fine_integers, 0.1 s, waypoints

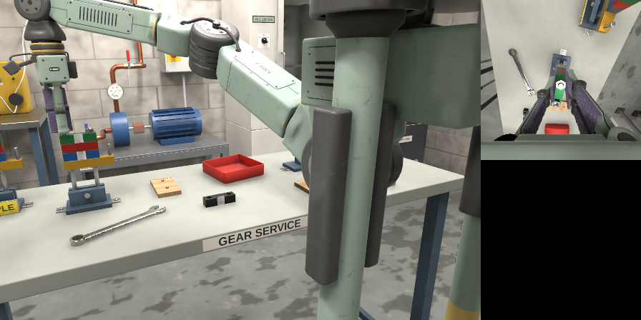R 730 361 202, -1 0 -100, 100 10 -1, 16. Base. Camera -121 381 336, 84 -46 -29, -49 -87 -2
73030,36099,20239,-21092,-23248,100,1594,0,0,0

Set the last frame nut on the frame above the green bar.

73128,36274,20439,-21587,-22877,9,2714,29,18,-2
